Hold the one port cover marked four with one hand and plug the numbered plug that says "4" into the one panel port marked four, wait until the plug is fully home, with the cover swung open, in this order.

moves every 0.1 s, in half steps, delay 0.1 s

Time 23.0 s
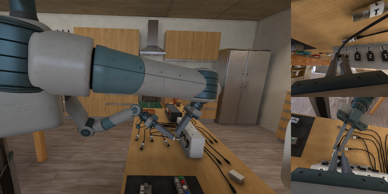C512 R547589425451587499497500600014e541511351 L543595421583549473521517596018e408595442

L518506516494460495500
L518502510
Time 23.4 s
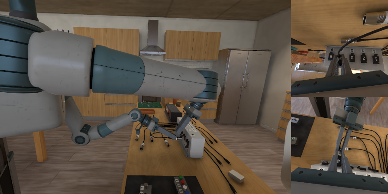C512 R547589425451587499497500600014e541511351 L546596424589545490500520598018e407599426

hold
hold
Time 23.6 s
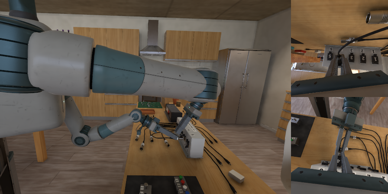C512 R547589425451587499497500600014e541511351 L548597424589545493498520598018e409598424

L499498499
hold
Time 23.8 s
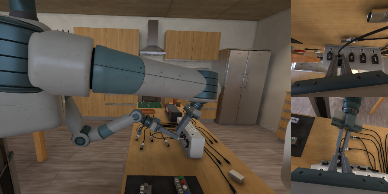C512 R547589425451587499497500600014e541511351 L548597424589545493497520598018e409598424

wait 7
L501500501
L506502502
hold
